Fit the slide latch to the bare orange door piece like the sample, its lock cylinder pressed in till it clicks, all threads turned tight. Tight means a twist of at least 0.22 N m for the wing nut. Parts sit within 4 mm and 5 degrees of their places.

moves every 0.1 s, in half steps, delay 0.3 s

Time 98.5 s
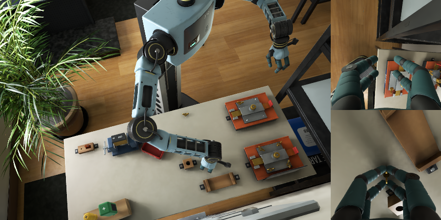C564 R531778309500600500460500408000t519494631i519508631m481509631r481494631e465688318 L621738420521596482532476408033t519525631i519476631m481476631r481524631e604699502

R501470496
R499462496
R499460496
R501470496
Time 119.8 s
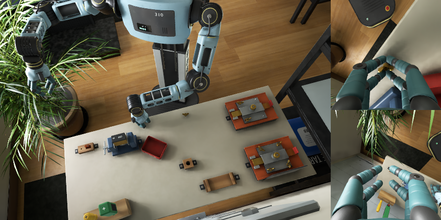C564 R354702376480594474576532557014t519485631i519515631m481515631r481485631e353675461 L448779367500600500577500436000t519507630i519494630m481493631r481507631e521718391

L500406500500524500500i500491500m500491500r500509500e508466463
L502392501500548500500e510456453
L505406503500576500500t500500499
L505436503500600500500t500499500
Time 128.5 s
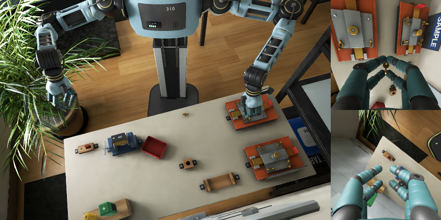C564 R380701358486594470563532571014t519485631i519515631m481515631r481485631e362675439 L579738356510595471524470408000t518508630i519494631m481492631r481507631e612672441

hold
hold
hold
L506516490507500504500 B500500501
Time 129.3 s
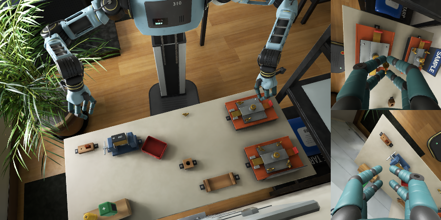C564 R403702347491594468550532581014t519485631i519515631m481515631r481485631e370675426 L599739379515595474539470413000t518508630i519494631m481492631r481507631e617672464

L532612454533500519500t500491496i500514493m500517491r500484491
L522596470524500513500i500515492r500483491
L511572487m500517491
L504542499
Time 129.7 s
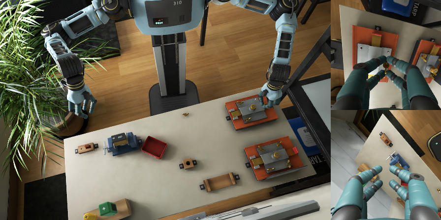C564 R403701347491594468549532581014t519485631i519515631m481515631r481485631e370675426 L604749374507599487541485410000t518508630i519494631m481493631r481507631e614682453

Li500514493
L500508502t500493497i500512495m500515493r500485493
Lt500494498i500510496m500513494r500488494
hold
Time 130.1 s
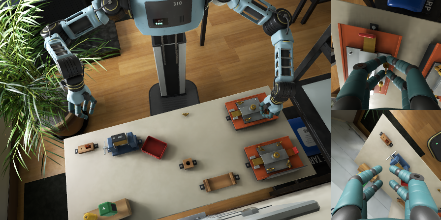C564 R403701347491594468549532581014t519485631i519515631m481515631r481485631e370675426 L607764369500600501541501409000t518508630i519494631m481493631r481507631e608690443

hold
hold
L501500504
L500502502
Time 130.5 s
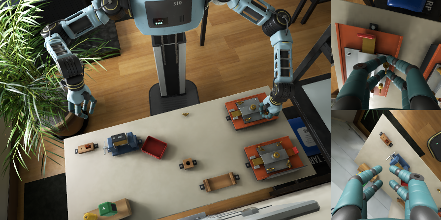C564 R403701347491594468549532581014t519485631i519515631m481515631r481485631e370675426 L607765369500600500541500409000t519508631i519494631m481493631r481507631e608690443

L500506502
L500508502
L500510502
L500512502
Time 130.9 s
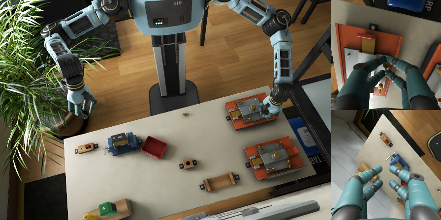C564 R403701347491594468549532581014t519485631i519515631m481515631r481485631e370675426 L608766369500600500541500409000t519508631i519494631m481493631r481507631e608690443

L500512502
L500512502
L499510502
Lt500493497i500512494m500514493r500486494
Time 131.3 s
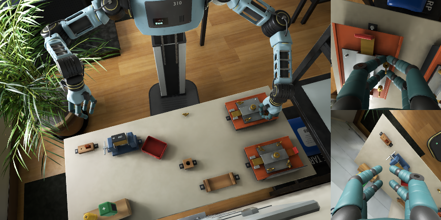C564 R403701347491594468549532581014t519485631i519515631m481515631r481485631e370675426 L608767369500600500541500409000t519508631i519494631m481493631r481507631e608691443

L500498502t500491496i500514493m500516492r500484492
hold
hold
L502494501
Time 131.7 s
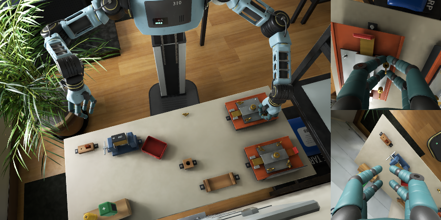C564 R403701347491594468549532581014t519485631i519515631m481515631r481485631e370675426 L607769369500600500541500409000t519508631i519494631m481493631r481507631e607692442

hold
hold
L500498502500522500500t500491496i500515492m500518491r500483492
L500500502500546500500t500494498i500510495m500513494r500488495
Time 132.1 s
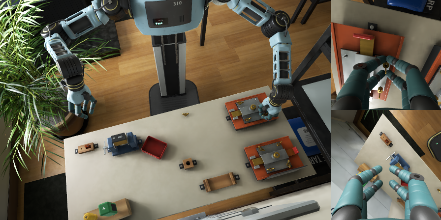C564 R403701347491594468549532581014t519485631i519515631m481515631r481485631e370675426 L608768369500600500541500409000t519508631i519494631m481493631r481507631e607691443

L499500502500564500500
L499500504498576500500t500493497i500511495r500487494
L500500502498598500500t500492496i500513493m500515492r500485492
L500500502498620500500t500491496i500514493m500517492r500483492
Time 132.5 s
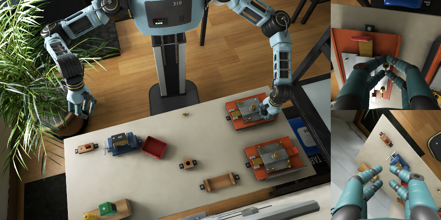C564 R403701347491594468549532581014t519485631i519515631m481515631r481485631e370675426 L608768369500600500533500406000t519508631i519494631m481493631r481507631e607691443

L500500502500638500500t500491496i500515492m500517491r500483491
L500500502500646500500
L499498502500650500500
L499498502500652500500
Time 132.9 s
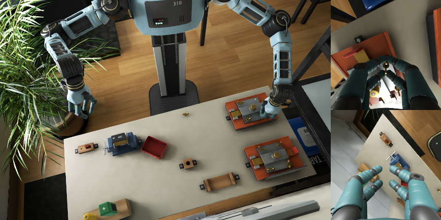C564 R403701347491594468549532581014t519485631i519515631m481515631r481485631e370675426 L608768369500600500477500403000t519508631i519494631m481493631r481507631e608691443

L499498502500654500500
L500500502500654500500
L500498502500652500500
L500498502498644500500
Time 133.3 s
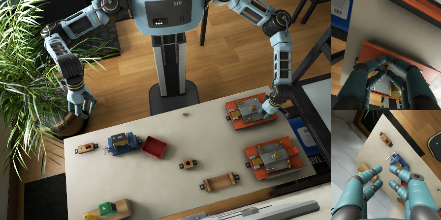C564 R403701347491594468549532581014t519485631i519515631m481515631r481485631e370675426 L608768369500600500414500449000t519508631i519494631m481493631r481507631e608690442

L499494502498606500500
L500492502500564500500
L500492502500528500500
Lt499493497i500512494m500515493r500485493
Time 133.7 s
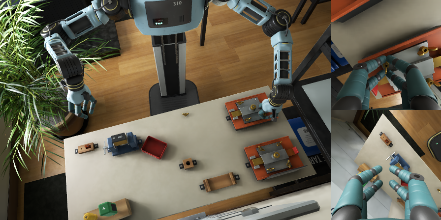C564 R403701347491594468549532581014t519485631i519515631m481515631r481485631e370675426 L608768369500600500403500525000t519508631i519494631m481493631r481507631e608689442

L499496502t499494497i500510495m500512494r500488494
hold
hold
Lm500513494
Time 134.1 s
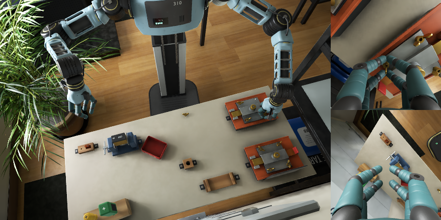C564 R403701347491594468549532581014t519485631i519515631m481515631r481485631e370675426 L608767369500600500410500543000t519508631i519494631m481493631r481507631e608689442

hold
L500498502500492500500
L500498502500484500500
L500498502500472500500
L499498502500464500500
L499498502500456500500
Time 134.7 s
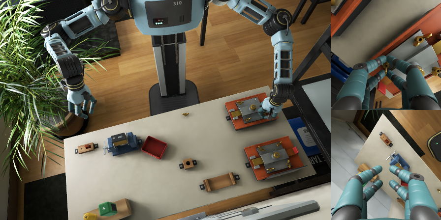C564 R403701347491594468549532581014t519485631i519515631m481515631r481485631e370675426 L608767369500600500409500542000t519508630i519494631m481493631r481507631e608689442

L499496502500452500500
L499496502500448500500
L500496502500448500500
L500498502500448500500
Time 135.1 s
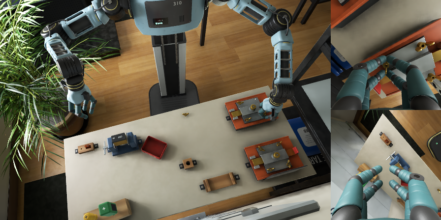C564 R403701347491594468549532581014t519485631i519515631m481515631r481485631e370675426 L608767369500600500403500524000t519508630i519494631m481493631r481507631e608689442

L500498502500448500500t500493497i500511495m500514493r500486493
L499498502500448500500t500494498i500510496m500513494r500487494
L499496502500448500500
L499496502500448500500
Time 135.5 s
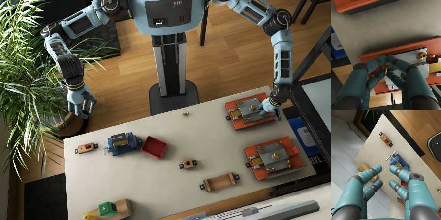C564 R403701347491594468549532581014t519485631i519515631m481515631r481485631e370675426 L608767369500600500400500496000t519508630i519494631m481493631r481507631e608689442

L500496502500448498500t499492496i500511494m500514493r500486493
L500498502500448498500t499493497i500510495m500513494r500488494
L500498502500448500500
L500498502500448500500r500487494
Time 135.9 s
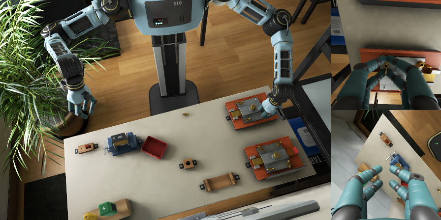C564 R403701347491594468549532581014t519485631i519515631m481515631r481485631e370675426 L607767369500600500405500468000t519508631i519494631m481493631r481507631e608689442

L500496502500448500500
L499496502500448500500
L499496502500448500500
L499496502500448500500
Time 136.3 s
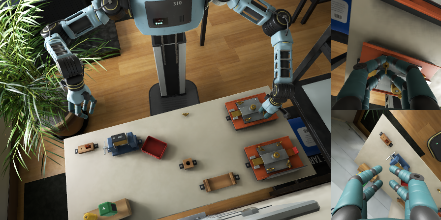C564 R403701347491594468549532581014t519485631i519515631m481515631r481485631e370675426 L608766369500600500418500443000t518508631i519494631m481493631r481507631e608689443

L500498502500448500500t500493497i500511494m500514493r500486493
L500498502500450500500t500494497i500510495m500513494r500487494
L500498502500450500500
L499496502500448500500
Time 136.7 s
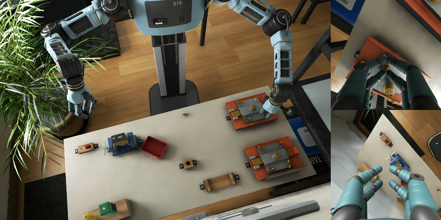C564 R403701347491594468549532581014t519485631i519515631m481515631r481485631e370675426 L608766369500600500437500423000t518508631i519494631m481493631r481507631e608690443

L499496502500448500500
L499496502500448498500
L500496502500448498500t500492497i500512495m500515493r500485493
L500498502500448500500t500494498i500510496m500513494r500487494
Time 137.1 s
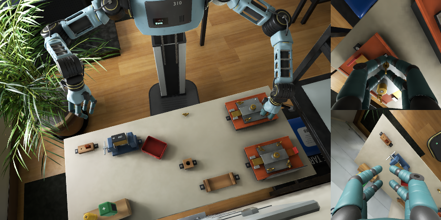C564 R403701347491594468549532581014t519485631i519515631m481515631r481485631e370675426 L608766369500600500460500408000t519508630i519494631m481493631r481507631e608690443

L500498502500448500500
L500498502500448500500t499493497i500511494m500514493r500486493
L499496502500448500500i500510495m500513494r500487494
L499496502500448500500
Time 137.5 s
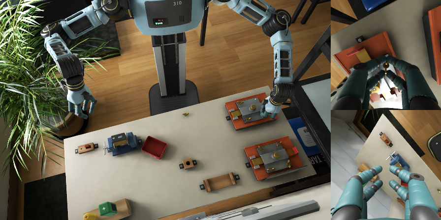C564 R403701347491594468549532581014t519485631i519515631m481515631r481485631e370675426 L608765369500600500487500401000t519508631i519494631m481493631r481507631e608690443

L499496502500450500500t500494497
L500498502500454500500t500493497
L500498502500460500500
L500498502500468500500t500494498
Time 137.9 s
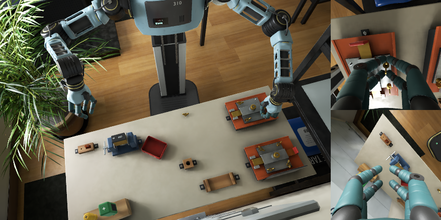C564 R403701347491594468549532581014t519485631i519515631m481515631r481485631e370675426 L608765369500600500515500401000t518508631i519494631m481493631r481507631e608690443

L499498502500478500500
L499498504500486500500
L499498504500490500500
hold
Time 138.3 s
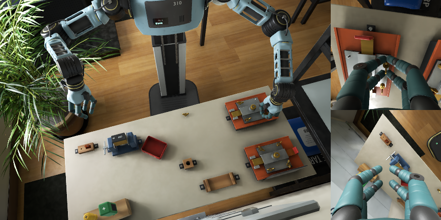C564 R403701347491594468549532581014t519485631i519515631m481515631r481485631e370675426 L608765369500600500536500407000t519508631i519494631m481493631r481507631e608691443

hold
hold
hold
L500500502
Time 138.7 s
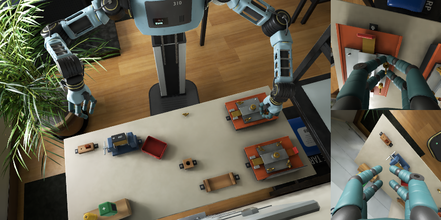C564 R403701347491594468549532581014t519485631i519515631m481515631r481485631e370675426 L608765369500600500541500409000t519508631i519494631m481493631r481507631e608691443

L500504502
L500506502
L500508502
L500508502
L500510502
L499512502
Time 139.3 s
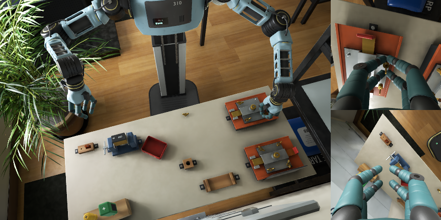C564 R403701347491594468549532581014t519485631i519515631m481515631r481485631e370675426 L608766369500600501541501409000t519508631i519494631m481493631r481507631e608691443

L499514502
L499512502
hold
hold
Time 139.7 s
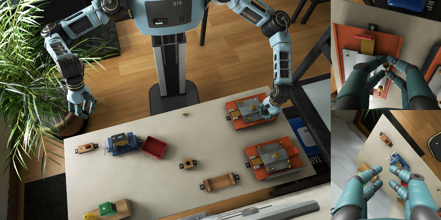C564 R403701347491594468549532581014t519485631i519515631m481515631r481485631e370675426 L608767369500600501541501409000t519508631i519494631m481493631r481507631e607691443

Lt499492497i501511495m501515493r501486493
Lt499493497i501509496m501513494r501488494
Li501511495m501515493r501486493
Lt500492496i501513494m501516492r501485492
L500502502498524500500t500490496i501514493m501518491r501483492
L500502502498568500500i501514493m501518491
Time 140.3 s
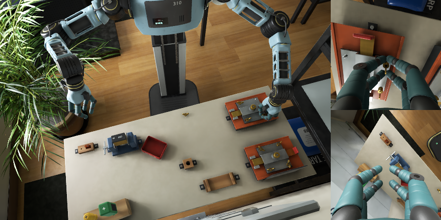C564 R403701347491594468549532581014t519485631i519515631m481515631r481485631e370675426 L608769369500600500541500409000t519508631i519494631m481492631r481507631e607692443

L500502502500608500500t499491496i501514493m501518491r501483492
L502502501500636498500i501515493m501517491r501483491
L500502500500648500500
L500502502500652500500
L500502502500654500500
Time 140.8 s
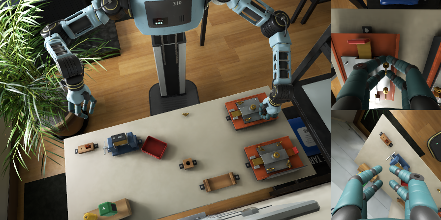C564 R403701347491594468549532581014t519485631i519515631m481515631r481485631e370675426 L608769369500600500525500403000t519507631i519494631m481493631r481507631e607692443

L500502502500654500500
L500502502500654500500
L500502502500654500500
L500502502500654500500
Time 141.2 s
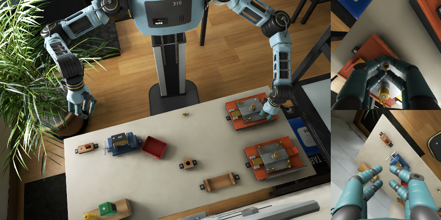C564 R403701347491594468549532581014t519485631i519515631m481515631r481485631e370675426 L608769369500600500442500419000t518507631i519494631m481493631r481507631e607691442

L500502502500654500500
L500500502500630500500
L500496502500586500500
L502494501
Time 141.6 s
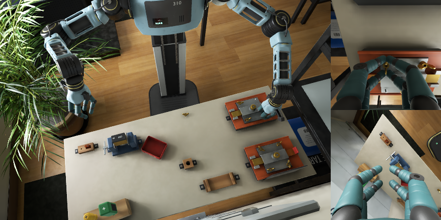C564 R403702347491594468549532581014t519485631i519515631m481515631r481485631e370675426 L608769369500600500403500476000t518507631i519494631m481493631r481507631e608690442

L502494501500518500500
hold
hold
hold
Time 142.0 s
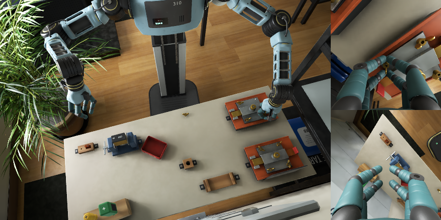C564 R403702347491594468549532581014t519485631i519515631m481515631r481485631e370675426 L607769369500600500409500541000t518507631i519494631m481493631r481507631e608690442

hold
L500498502
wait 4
L500498502
hold
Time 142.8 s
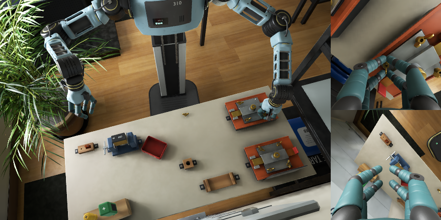C564 R403701347491594468549532581014t519485631i519515631m481515631r481485631e370675426 L607769369500600500410500543000t518508631i519494631m481493631r481507631e608690442

hold
Lt500494497i500510495m500512495r500487494
Lt500498500i500503499m500503499r500496499
Lt500501500i500499500m500499500r500501500
Lt500503500i500497500m500497500r500503500
Lt500505499i500494499m500494499r500506499
Lt500518499i500480499m500483499r500518499
Lt500515500i500483500m500485500r500515499
Lt500509500i500488500m500489500
Li500496500r500505500
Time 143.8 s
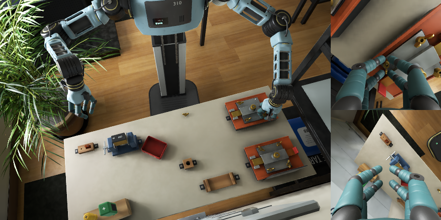C564 R403701347491594468549532581014t519485631i519515631m481515631r481485631e370675426 L608769369500600500410500543004t519511631i519491631m481490631r481511632e608690442

Lr500501500
L499494502
L499472502
L491444504496494501500
L463420509489476498500
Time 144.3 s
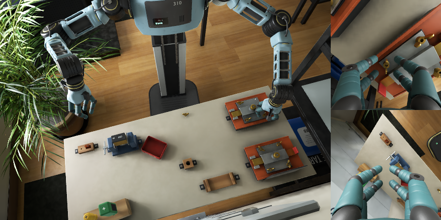C564 R403701347491594468549532581014t519485631i519515631m481515631r481485631e370675426 L608769369500600500410500543033t519525631i519475631m481475631r481525631e608690442

L429412512479456497500
L391420515469434497500
L363436519461420501500
L342454520461410509500
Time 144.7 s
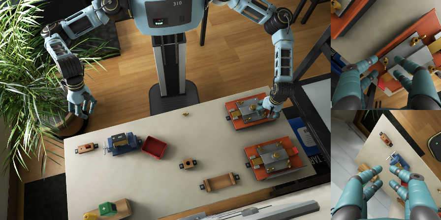C564 R403701347491594468549532581014t519485631i519515631m481515631r481485631e370675426 L606762369500600498409501540033t519525631i519476631m481475631r481525631e610687444

L335468522465406516500
L332478520473404527500
L334486518483404533500
L334492518491404539500
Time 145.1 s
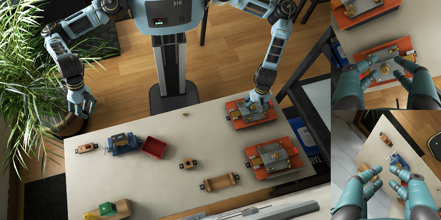C564 R403701347491594468549532581014t519485631i519515631m481515631r481485631e370675426 L588751370506598481400507503033t519525631i519475631m481475631r481525631e613683451

L334498518497404540500
L334504518503404538500
L336510517510404535500
L336516517521404528500
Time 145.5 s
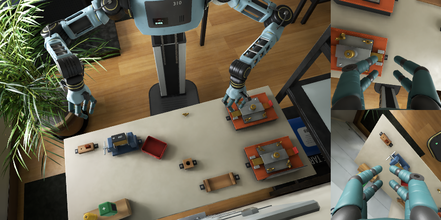C564 R403701347491594468549532581014t519485631i519515631m481515631r481485631e370675426 L562749373504596472412491454033t519525631i519475631m481475631r481525631e610689446

L337526515528404522500
L341538514534406515500
L351554514537412508500
L382572515530430503500
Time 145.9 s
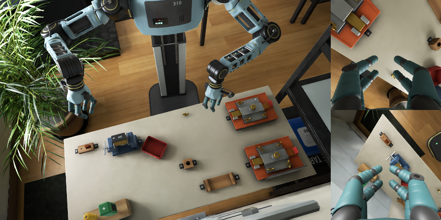C564 R403701347491594468549532581014t519485631i519515631m481515631r481485631e370675426 L540750375500597475443479420033t519525631i519475631m481475631r481525631e597702435

L419584513521452501500
L457578510510472500500
L483562506
L497540503
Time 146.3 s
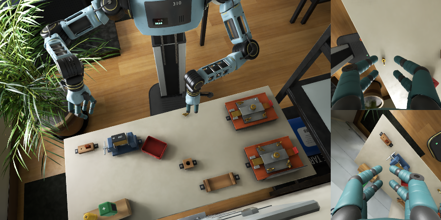C564 R403702347491594468549532581014t519485631i519515631m481515631r481485631e370675426 L513758377500600495494495400033t519525631i519475631m481475631r481525631e575712424

hold
hold
hold
hold
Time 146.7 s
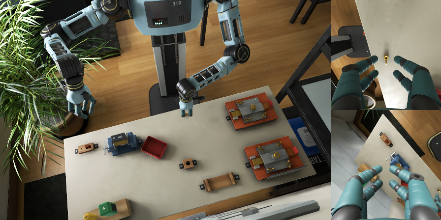C564 R403701347491594468549532581014t519485631i519515631m481515631r481485631e370675426 L507769378501600500507500400033t519525631i519475631m481475631r481525631e568715424

hold
hold
hold
hold
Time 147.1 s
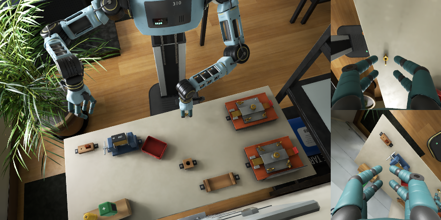C564 R403702347491594468549532581014t519485631i519515631m481515631r481485631e370675426 L507770378501600500507500400033t519525631i519475631m481475631r481525631e568715424

L503498503
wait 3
L502508501t500496500i500505500m500505500r500496500
L502516501
L502526501t500496500i500505500m500505500r500496500
L500532502t500496500i500505500m500505500r500496500
L500534502t500496500i500505500m500505500r500496500
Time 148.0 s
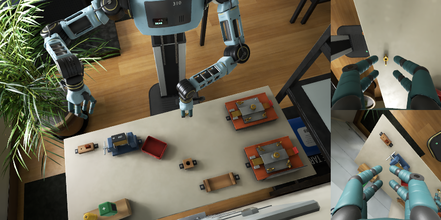C564 R403702347491594468549532581014t519485631i519515631m481515631r481485631e370675426 L508770378501600500507500400029t519523631i519477631m481477631r481523631e568715424

L502532501t500496500i500505500m500505500r500496500
L502526501t500496500i500505500m500505500r500496500
L502520501t500496500i500505500m500505500r500496500
Lt500496500i500505500m500505500r500496500
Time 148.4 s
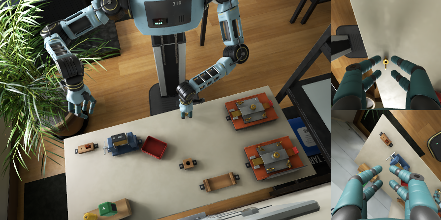C564 R403702347491594468549532581014t519485631i519515631m481515631r481485631e370675426 L508774378501600500507500400020t519518631i519482631m481482631r481519631e568716425

Lt500496500i500505500m500505500r500496500
Lt500496500i500505500m500505500r500496500
Lt500496500i500505500m500505500r500496500
Lt500496500i500505500m500505500r500501500
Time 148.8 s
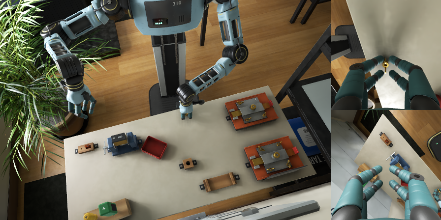C564 R403702347491594468549532581014t519485631i519515631m481515631r481485631e370675426 L508778378501600500507500400008t519513631i519489631m481488631r481514631e567717426

Lt500496500m500504500
Lt500499499i500504498m500503498r500497499
Lt500495497i500510494m500508495r500489496
L503494503t500491495i500516491m500513493r500483493
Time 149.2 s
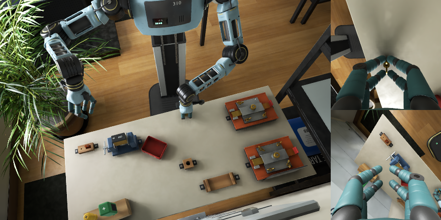C564 R403702347491594468549532581014t519485631i519515631m481515631r481485631e370675426 L508778378501600500507500400000t519509631i519493632m481493631r481512631e567717426

L503486503
L502474501r500487494
L500466502
L500458502m500513493
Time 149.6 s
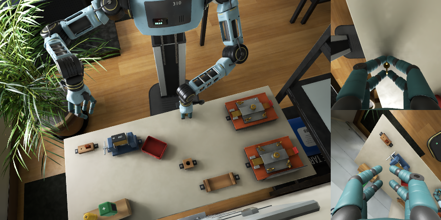C564 R403702347491594468549532581014t519485631i519515631m481515631r481485631e370675426 L508778378501600500507500400000t519508630i519495630m481495630r481510630e567717426

L500456502r500487494
L502466501
hold
hold
